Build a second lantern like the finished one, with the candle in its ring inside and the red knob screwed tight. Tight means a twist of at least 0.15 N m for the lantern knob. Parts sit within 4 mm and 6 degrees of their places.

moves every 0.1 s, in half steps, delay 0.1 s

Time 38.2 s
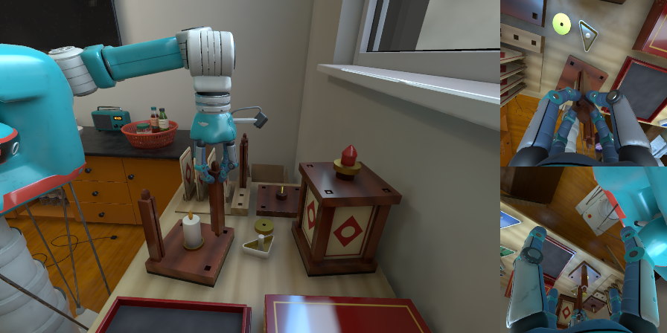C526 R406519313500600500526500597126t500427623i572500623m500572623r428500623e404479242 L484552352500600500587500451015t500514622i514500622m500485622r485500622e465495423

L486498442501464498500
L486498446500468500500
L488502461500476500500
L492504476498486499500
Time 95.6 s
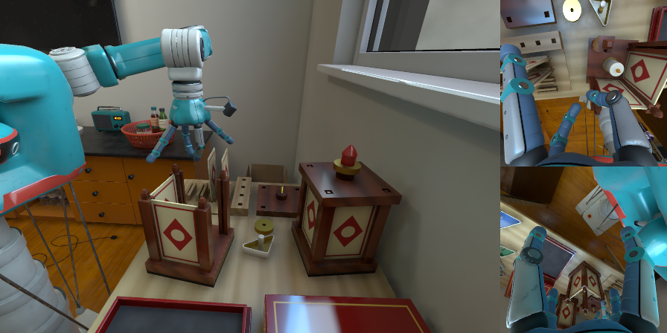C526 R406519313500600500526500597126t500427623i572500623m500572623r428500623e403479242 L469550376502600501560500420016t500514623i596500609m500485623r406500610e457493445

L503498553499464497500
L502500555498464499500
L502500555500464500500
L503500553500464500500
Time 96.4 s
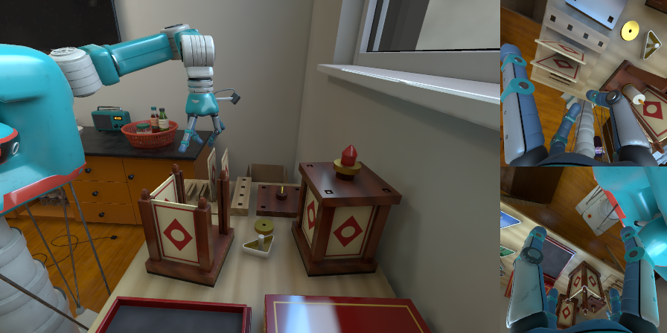C526 R406519313500600500526500597126t500427623i572500623m500572623r428500623e403479242 L471551400503600500593498464016t500514623i596500609m500485623r406500610e442491465

L503506553501464498500
L504508551499466497500
L502512541498474499500
L501516525500484500500
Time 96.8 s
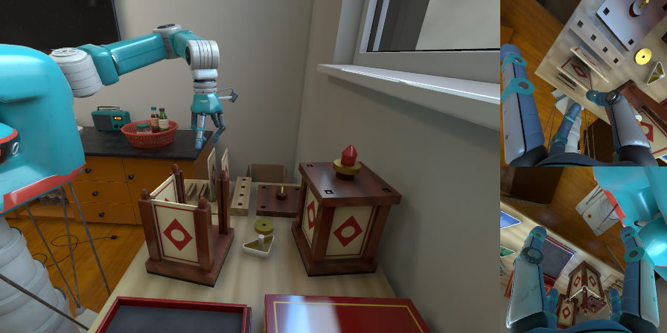C526 R406519313500600500526500597126t500427623i572500623m500572623r428500623e403479242 L472553411504600500599496489016t500514623i596500609m500485623r406500610e433490472

L501516512500492500500
L498510504
L497506501
hold
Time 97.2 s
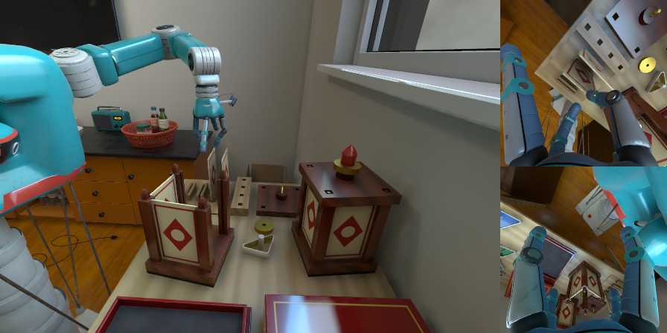C526 R406519313500600500526500597126t500427623i572500623m500572623r428500623e404479242 L472556414503600500600497495016t500514623i596500609m500485623r406500610e431491473

L500498500
hold
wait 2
L497506501
L496518500
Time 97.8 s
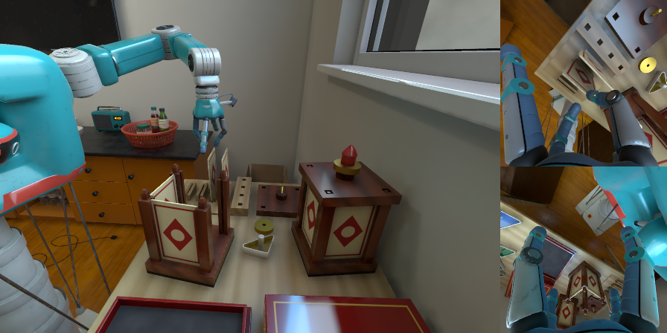C526 R406519313500600500526500597126t500427623i572500623m500572623r428500623e403479242 L473557414503600500600497495016t500514623i596500609m500485623r406500610e431491473

L496530500
L497536501
L499530502
L499520502
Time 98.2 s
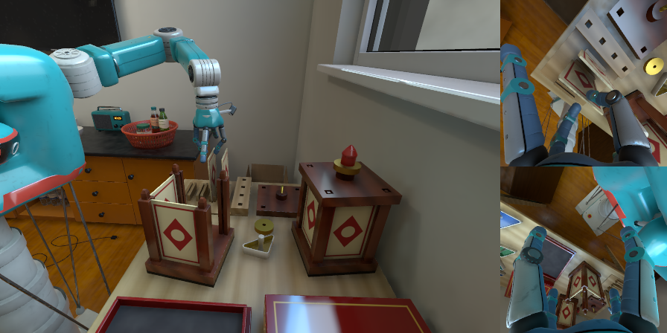C526 R406519313500600500526500597126t500427623i572500623m500572623r428500623e403479242 L472564414503600500600497494016t500514623i596500609m500485623r406500610e432493473

L502510501
L503506499
L502502501
hold
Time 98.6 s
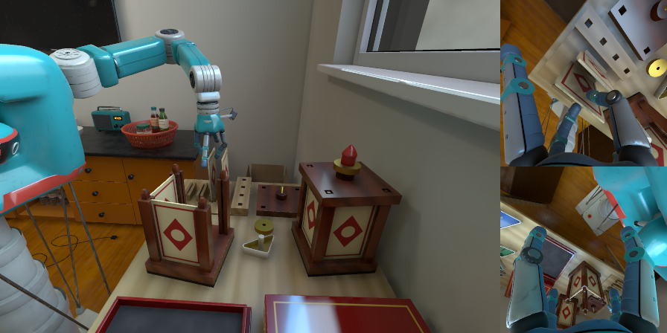C526 R406519313500600500526500597126t500427623i572500623m500572623r428500623e403479242 L473567414503600500600497495016t500514623i596500609m500485623r406500610e433494473

hold
Lt500496500m500503500r498500498
Lt500495500m500504500
Lt500495500m500504500
Lt500495500m500505500
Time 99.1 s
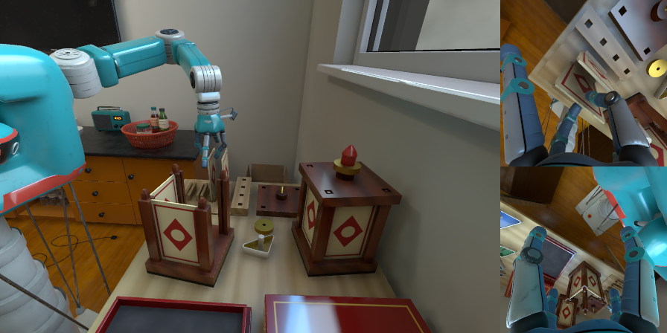C526 R406519313500600500526500597126t500427623i572500623m500572623r428500623e403479242 L473567414503600500600497495011t500511623i596500609m500487623r406500610e433494473

Lt500495500m500505500
Lt500495500m500505500
Lt500496500m500505500
Lt500496498m500506497
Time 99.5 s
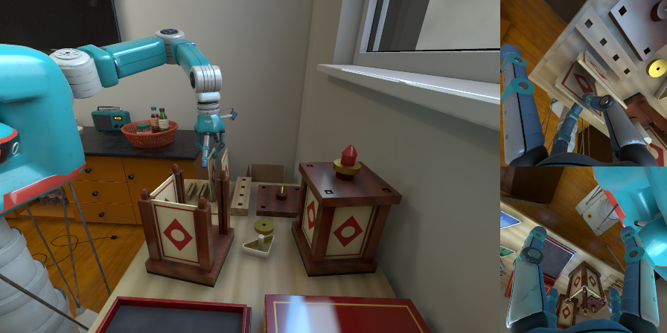C526 R406519313500600500526500597126t500427623i572500623m500572623r428500623e403479242 L473567414503600500600497495001t500506624i596500609m500491623r406500611e433494473

Lt500488492i498500502m500518488r500500499
Lt500481485i495500504m500527478r503500502
Lt500479483i493500505m500529475r505500504
L498494499t500479484i494500504m500529476r504500503
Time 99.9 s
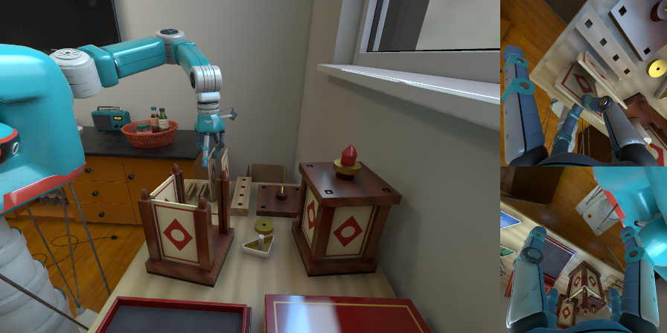C526 R406519313500600500526500597126t500427623i572500623m500572623r428500623e404479242 L473567414503600500600497495000t500504623i593500611m500494623r410500614e433494473

L498484499i495500504r503500502
L500470500i494500504r502500501
L500456500t500480485
L500442500i494500504r499500499
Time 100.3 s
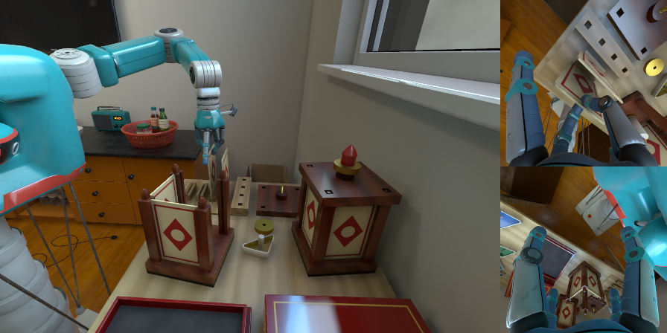C526 R406519313500600500526500597126t500427623i572500623m500572623r428500623e403479242 L473563414503600500600497495000t500504622i586500617m500494622r417500619e433493473

L499424497i494500503
L500408491
L504402479499502502500e506474487
L505404467i496500502
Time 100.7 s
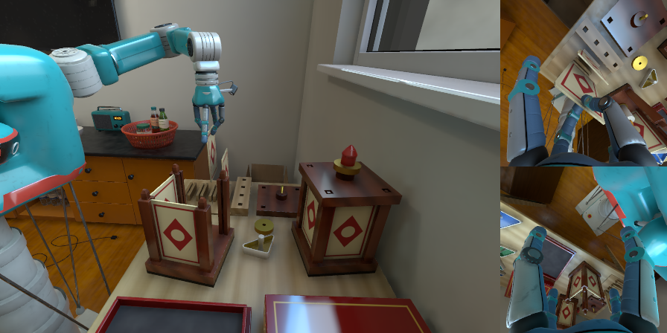C526 R406519313500600500526500597126t500427623i572500623m500572623r428500623e404479242 L473545412503600500600497494000t500504622i579500620m500494622r419500620e431490473

L506410452500504500500
L508420439500504500500
L512432426501506503500
L515444416501506503500
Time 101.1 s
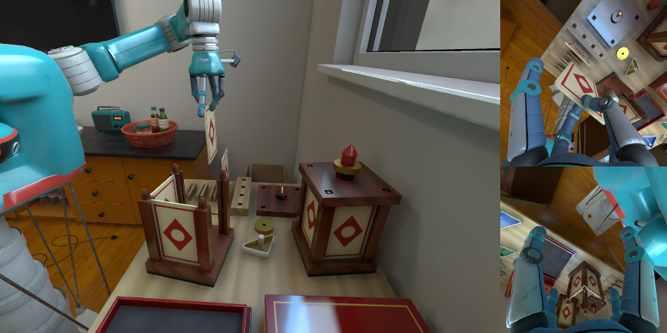C526 R406519313500600500526500597126t500427623i572500623m500572623r428500623e404479242 L475527401503600499600497492000t500504622i576500622m500494622r419500620e438485466

L514458409500506500500
L513466406500506500500
L514472404499508502500
L515478402499508502500
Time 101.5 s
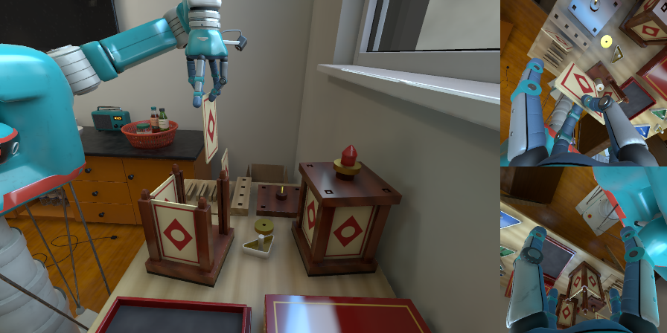C526 R406519313500600500526500597126t500427623i572500623m500572623r428500623e404479242 L478518380501600500599499487000t500504622i576500622m500494622r419500620e451482448

L515482402500506500500e533484407
L515482402500506500500
L513490406499506502500
L511502419499506502500
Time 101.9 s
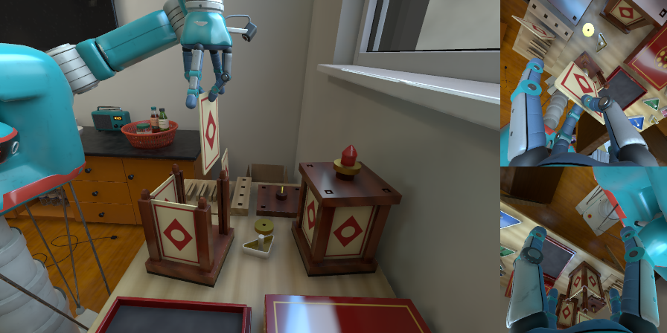C526 R406519313500600500526500597126t500427623i572500623m500572623r428500623e404479242 L482515358499600500598501481000t500504622i576500622m500494622r419500620e459479428

L508514453
L503520486
L497516501
L496508503
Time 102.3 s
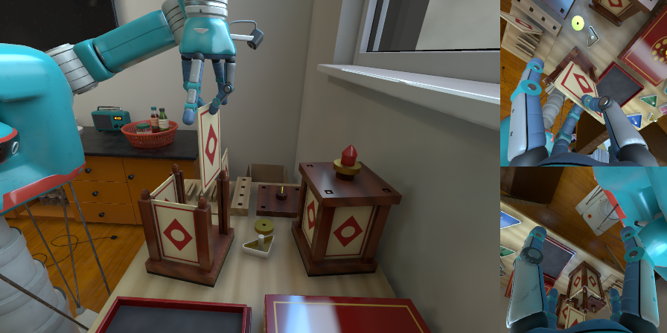C526 R406519313500600500526500597126t500427623i572500623m500572623r428500623e404479242 L483519350499600500598501479000t500504622i576500622m500494622r419500620e461480416

hold
hold
hold
hold
hold
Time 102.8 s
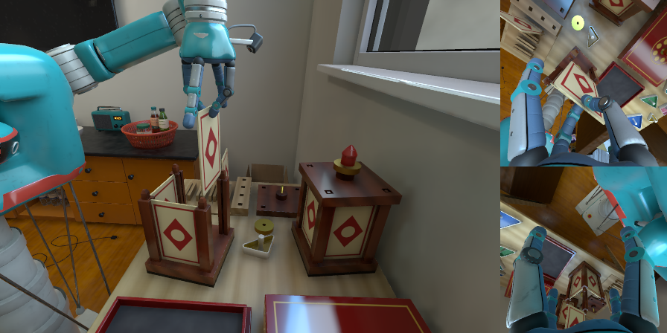C526 R406519313500600500526500597126t500427623i572500623m500572623r428500623e404479242 L483519350499600500598501479000t500504622i576500622m500494622r419500620e461481417

L499502502501502498500
L499508502
L499510502
L500508500
L499506502501502498500
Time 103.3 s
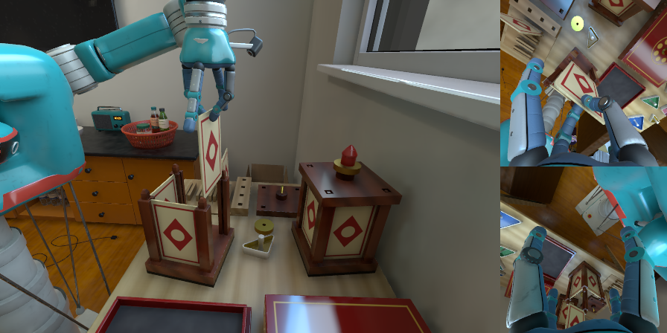C526 R406519313500600500526500597126t500427623i572500623m500572623r428500623e404479242 L483521350500600500598500478000t500504622i576500622m500494622r419500620e462482417

L497504501
hold
hold
hold
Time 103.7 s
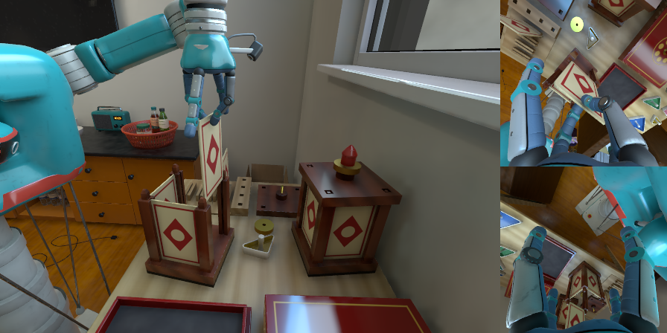C526 R406519313500600500526500597126t500427623i572500623m500572623r428500623e404479242 L484523350500600501597500478000t500504622i576500622m500494622r419500620e462482418

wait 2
L498498499
L498500499
L497504501
L497504501
L497504501
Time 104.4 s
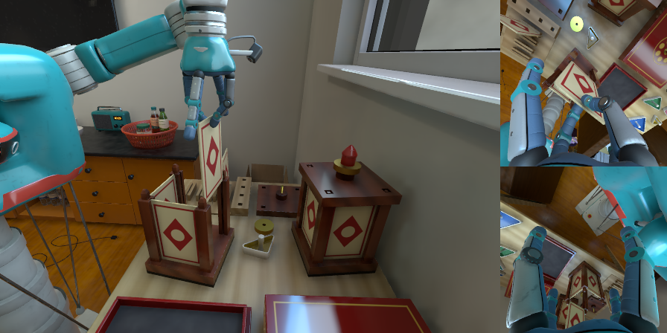C526 R406519313500600500526500597126t500427623i572500623m500572623r428500623e404479242 L483524350500600501597500478000t500504622i576500622m500494622r419500620e462483417

L497504501
hold
hold
hold
L497504501
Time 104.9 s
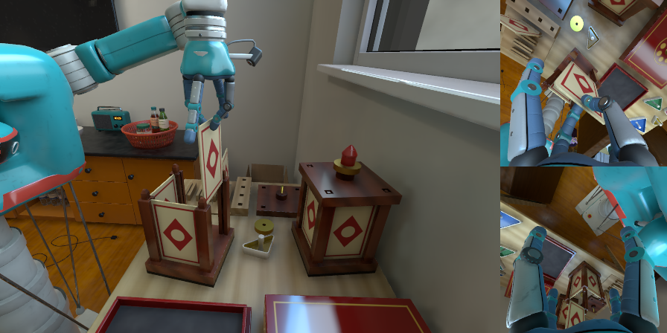C526 R406519313500600500526500597126t500427623i572500623m500572623r428500623e404479242 L483525350500600501597500478000t500504622i576500622m500494622r419500620e462483418

L497514501
L497526501500498500500
L497536501
L497546501
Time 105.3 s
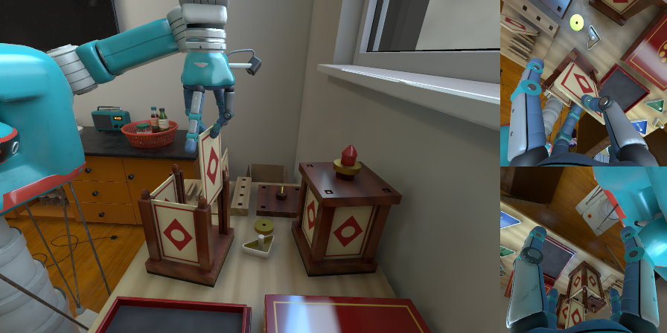C526 R406519313500600500526500597126t500427623i572500623m500572623r428500623e404479242 L483530350500600501598500478000t500504622i576500622m500494622r419500620e463485418

L499556502
L497560501
L497560501
L497558501
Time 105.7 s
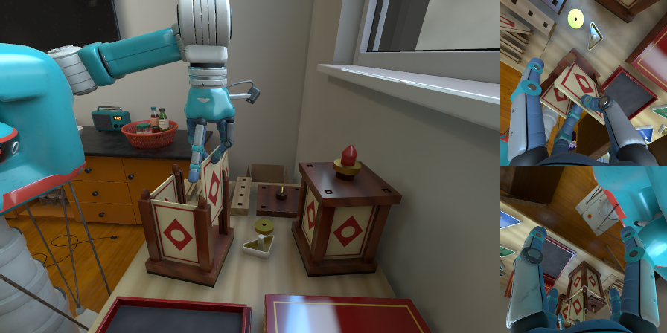C526 R406519313500600500526500597126t500427623i572500623m500572623r428500623e404479242 L483543350500600501598500478000t500504622i576500622m500494622r419500620e464491419

L497558501
L497556501
L497550501
L497534501
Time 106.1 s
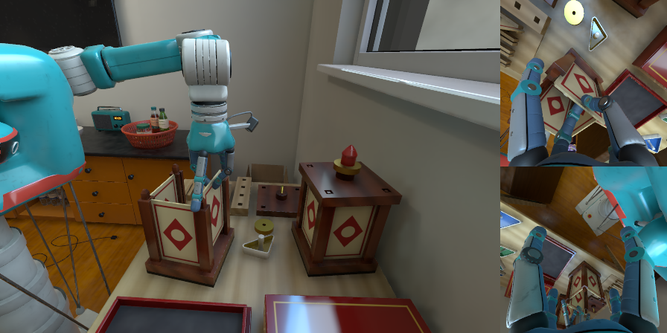C526 R406519313500600500526500597126t500427623i572500623m500572623r428500623e404479242 L483556350500600501598500478000t500504622i576500622m500494622r419500620e466497420

L497520501
L499514502
L499508502
L497504501
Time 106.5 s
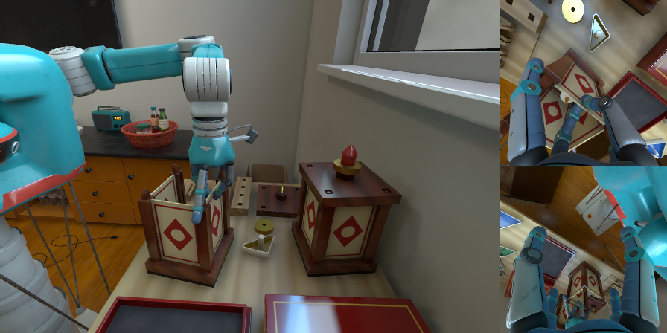C526 R406519313500600500526500597126t500427623i572500623m500572623r428500623e404479242 L483561350500600500598500478000t500504622i576500622m500494622r418500619e466500420

hold
hold
L499502502t500485490m500523483r497500498
Lt500495497m500509495r499500500
Lt500501500i500500501m500499500
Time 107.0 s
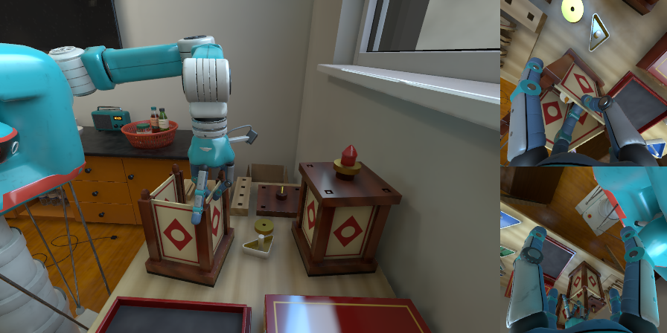C526 R406519313500600500526500597126t500427623i572500623m500572623r428500623e404479242 L483561350501600500598499478000t500504622i576500622m500494622r417500619e466500420

Lt500502500i500500501m500498500r501500500
Lt500503500i499500500m500497500
Lt500504500i499500500m500496500
Lt500508500i505500497m500493500r493500495
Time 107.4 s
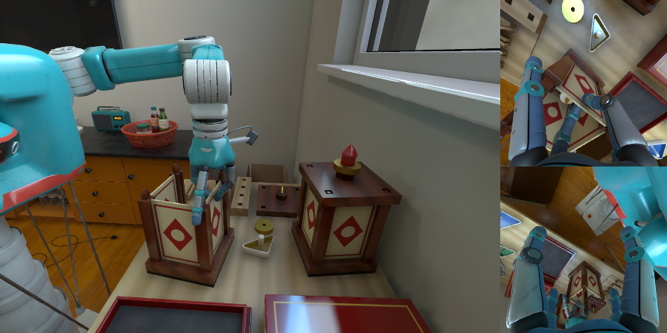C526 R406519313500600500526500597126t500427623i572500623m500572623r428500623e404479242 L483562350500600501598500478002t500507623i578500621m500491623r417500619e466501420

Lt500506500i514500491m500495500r490500493
Lt500504500i515500490r489500492
Li513500491
Li508500494r495500496
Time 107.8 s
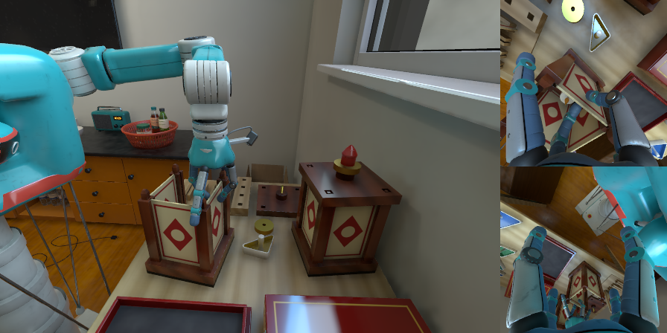C526 R406519313500600500526500597126t500427623i572500623m500572623r428500623e404479242 L483562350500600501598500478014t500514623i588500615m500486623r409500613e466501420

hold
Li502500498
hold
hold
L498482499
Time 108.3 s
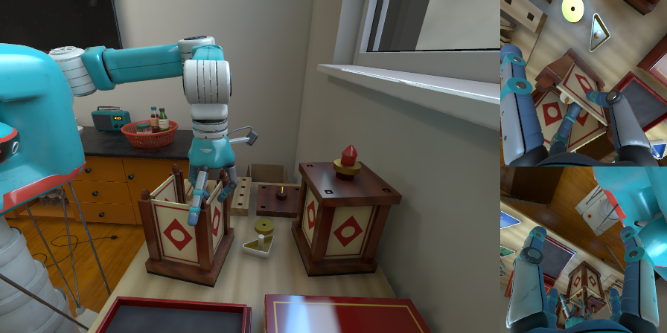C526 R406519313500600500526500597126t500427623i572500623m500572623r428500623e404479242 L483562350500600500598500478015t500514623i596500609m500486623r404500609e466501420

L497464501
L498440508e493466510
L498426521500498500500e489460521
L497444555500496500500e484468550
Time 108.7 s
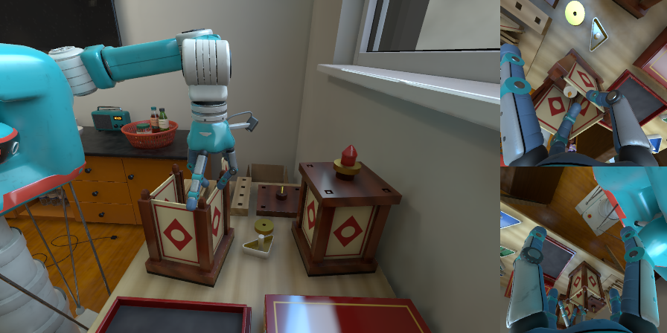C526 R406519313500600500526500597126t500427623i572500623m500572623r428500623e404479242 L483552351501600500598500479015t500514623i596500608m500486623r404500609e465497421

L497476588500494500500
L498498604498492499500
L497506606498492499500
L495512605501492498500
